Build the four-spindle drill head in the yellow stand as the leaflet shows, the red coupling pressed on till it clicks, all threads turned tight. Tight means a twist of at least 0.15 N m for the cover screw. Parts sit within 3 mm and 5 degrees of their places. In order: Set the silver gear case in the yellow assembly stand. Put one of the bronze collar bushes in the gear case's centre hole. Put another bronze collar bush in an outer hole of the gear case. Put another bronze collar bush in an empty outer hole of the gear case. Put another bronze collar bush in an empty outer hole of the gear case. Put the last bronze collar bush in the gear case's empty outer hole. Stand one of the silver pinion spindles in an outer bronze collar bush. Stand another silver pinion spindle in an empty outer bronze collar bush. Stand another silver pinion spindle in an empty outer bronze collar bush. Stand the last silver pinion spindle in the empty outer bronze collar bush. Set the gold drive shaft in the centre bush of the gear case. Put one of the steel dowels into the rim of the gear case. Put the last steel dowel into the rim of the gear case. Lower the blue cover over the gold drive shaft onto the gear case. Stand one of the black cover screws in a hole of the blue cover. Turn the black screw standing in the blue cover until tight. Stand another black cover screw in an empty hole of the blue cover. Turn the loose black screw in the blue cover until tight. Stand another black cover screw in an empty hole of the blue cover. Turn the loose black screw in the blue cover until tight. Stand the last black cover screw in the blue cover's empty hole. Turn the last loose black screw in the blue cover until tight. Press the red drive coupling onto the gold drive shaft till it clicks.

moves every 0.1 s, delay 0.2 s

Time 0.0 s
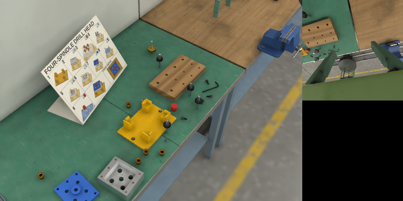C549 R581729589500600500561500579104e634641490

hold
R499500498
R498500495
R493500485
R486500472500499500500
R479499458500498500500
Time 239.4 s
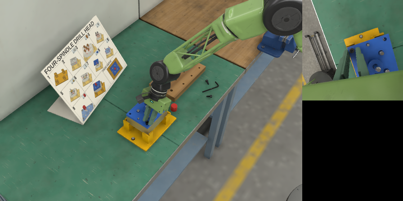C549 R495772456473592471425499566019e594635456

R499491500511474503500
R499498500513469503503
R500501500513467503500
R501501501512466502500
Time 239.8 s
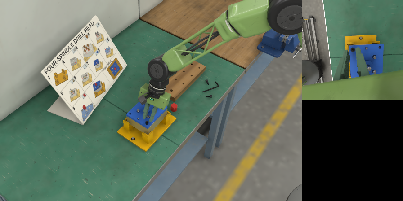C549 R495768456478595477406487533022e595633453

R500500501512465501500
R499501500511465501500
R500500499510465500500
R500500500510465500500
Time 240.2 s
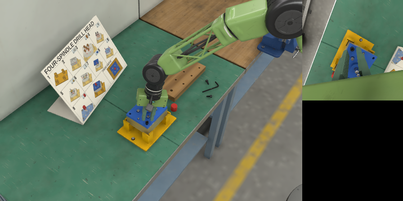C549 R495769456486598485404483477022e593635451

R500501500509465499500
R500500500508465498500
R500501500508466497500
R501501500507468497500
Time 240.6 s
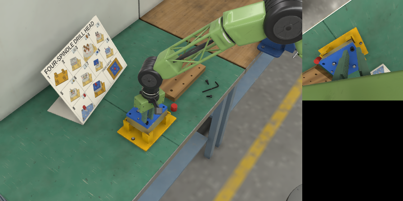C549 R495769456494600493430490429022e591637447

R500501500505474497500
R500502501503481497500
R500505500501490499500
R500507500500496500500
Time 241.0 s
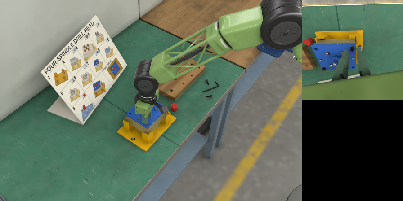C549 R495769456500600499464499407022e589639445

R500505500
hold
hold
hold
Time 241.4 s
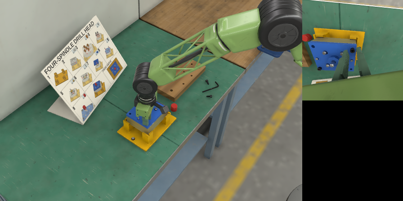C549 R495771456500600499467499405022e588640445

hold
R500502500
R500504500
R500506500
R501505500
R500503500
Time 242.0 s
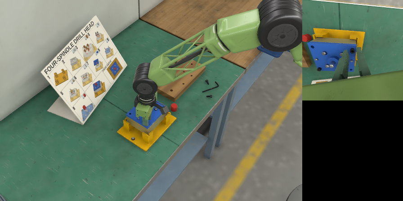C549 R495772456500600499467499406022e587641445

R500501500501500500478
hold
hold
hold
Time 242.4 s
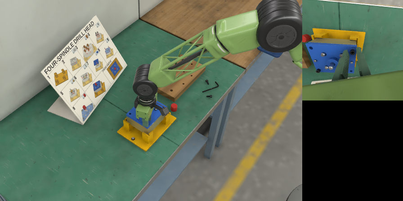C549 R495774456500600500467500406015e587641445

hold
hold
R500500500500503500500
R500500500500517500500
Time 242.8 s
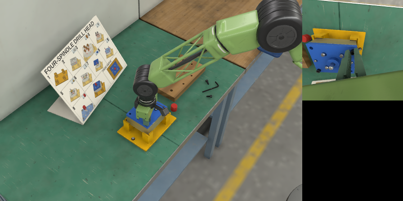C549 R495774456500600500467500406010e587641445

R500500500500532500500
R500500500500539500500
R500500500500540500500
R500500500500540500500
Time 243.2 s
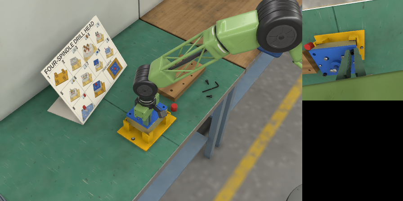C549 R495774456500600500438500422010e587641445

R500500500500541500500
R500500500500541500500
R500500500500540500500
R500500500500540500500
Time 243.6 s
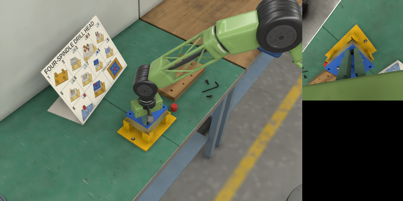C549 R495774456500600500404500473010e587641445

R500500500500540500500
R500500500500540500500
R500500500500541500500
R500500500500541500500
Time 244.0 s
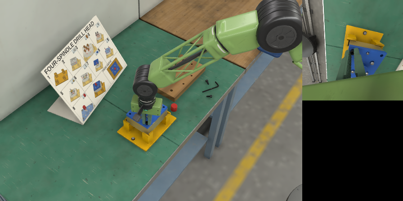C549 R495774456500600500406500534010e587641445

R500500500500540500500
R500500500500540500500
R500500500500540500500
R500500500500540500500
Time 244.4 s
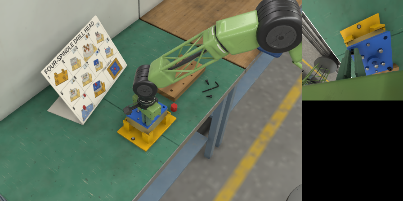C549 R495774456500600500443500582010e587641445

R500500500500540500500
R500500500500541500500
R500500500500541500500
R500500500500540500500
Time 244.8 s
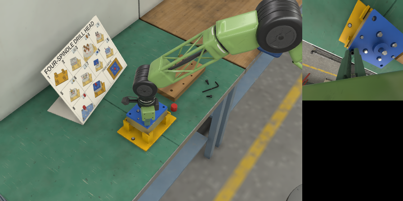C549 R495774456500600500494500600010e587641445

R500500500500540500500
R500500500500540500500
R500500500500540500500
R500500500500541500500
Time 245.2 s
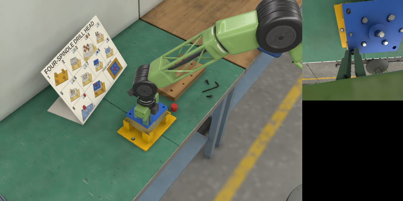C549 R495774457500600500560500580010e587642445

R500500500500541500500
R500500500500540500500
R500500500500540500500
R500500500500540500500
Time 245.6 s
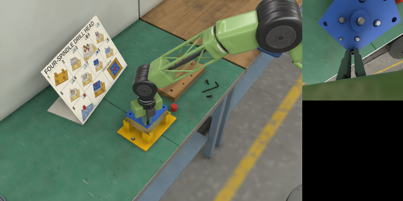C549 R495774456500600500595500530010e587642445

R500500500500540500500
R500500500500540500500
R500500500501541500500
R500500500501541500500
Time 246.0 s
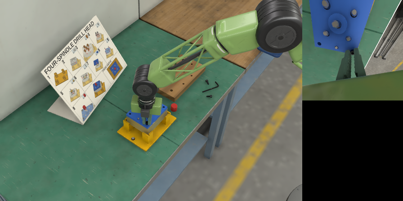C549 R495774456500600500595500470010e587642445

R500500500500540500500
R500500500500540500500
R500500500500540500500
R500500500500540500500
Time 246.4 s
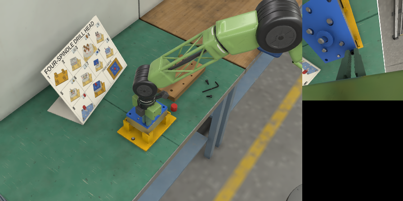C549 R495774456500600500560500420010e587642445

R500500500500535500510
R500500500500520500508
hold
hold
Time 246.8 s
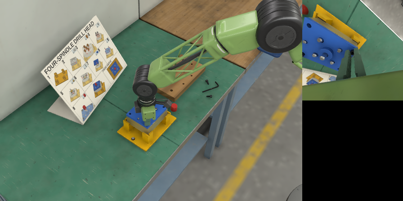C549 R495774456500600500509500400019e587642445

hold
hold
R500500500500483500500
R500500500500467500500
R500500500500461500500
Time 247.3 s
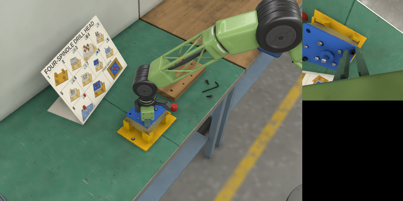C549 R495774456500600500511500401018e587642445

R500500500500461500500
R500500500500461500500
R500500500500461500500
R500500500500461500500
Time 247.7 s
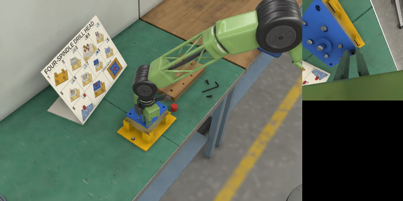C549 R495774457500600500559500419018e587642445

R500500500500460500500
R500500500500460500500
R500500500500461500500
R500500500500461500500
